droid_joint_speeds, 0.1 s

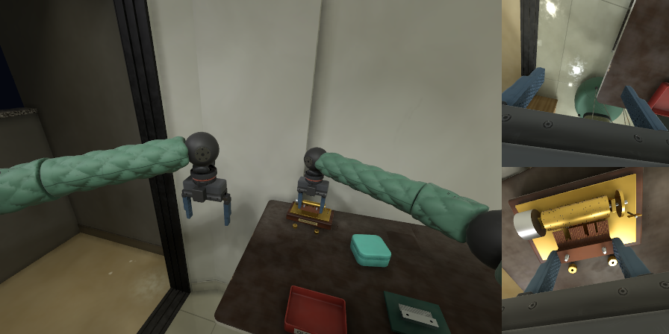R joints 85 15 -86 65 84 -90 58, 960 14 819, 0 0 -100, -14 -99 0, 73. L joints 89 63 -81 122 93 -97 60, 644 302 934, 0 0 -100, 0 -100 0, 110. Torso joints 535. Camera 153 30 1330, 88 26 -40, 28 -96 0

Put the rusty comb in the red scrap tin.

[0.06, 0.01, 0.05, 0.04, 0.03, -0.09, 0.02, 0.42, 0.00, 0.00, 0.00, 0.00, 0.00, 0.00, 0.00, 0.00, 0.000]
